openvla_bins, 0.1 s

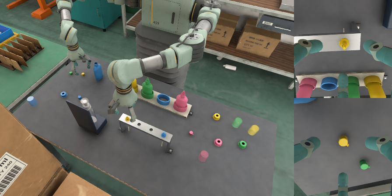R -408 -185 1158, -1 62 78, -96 20 -18, 77, tips 0 -47 147, 40 23 147, -41 23 147. L -86 59 813, -1 62 79, -100 0 -2, 71, tips 0 44 147, 38 -22 147, -37 -22 147. Base. Camera 861, 1 -62 -79

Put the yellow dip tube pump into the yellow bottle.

128 128 128 128 128 128 139 128 128 128 128 128 128 128 128 128 128 131 132 128 128 128 115 128 124 128 125 130 128 131 130 128 128 128 128
